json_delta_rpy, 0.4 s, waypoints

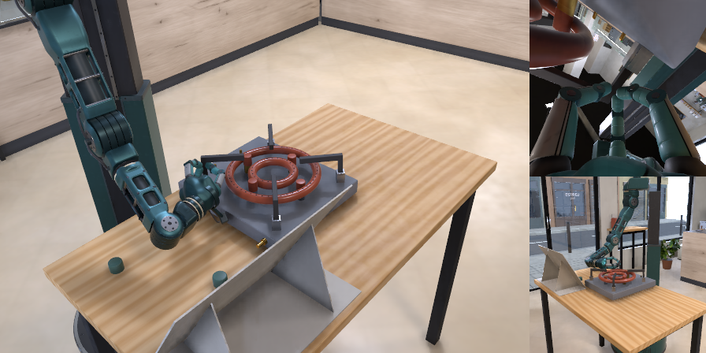R 136 298 122, -99 -12 2, 12 -99 -3, 5, tips 0 -19 152, 6 3 147, -5 3 147. Base. Camera 1169 526 809, -82 -5 -57, -3 100 -5

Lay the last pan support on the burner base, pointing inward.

{"arm": {"position": {"x": -0.1, "y": 0.0, "z": -11.1}, "rotation": {"roll": 0.2, "pitch": -0.1, "yaw": 0.0}, "grip": 0.10, "thumb": {"thumb_x": 0.0, "thumb_y": 29.4, "thumb_z": -17.5}, "index": {"index_x": -22.0, "index_y": -13.0, "index_z": -19.0}, "middle": {"middle_x": 21.6, "middle_y": -12.8, "middle_z": -18.8}}, "base": {"forward": 0.2, "left": 0.0, "turn_left": 0.0}}
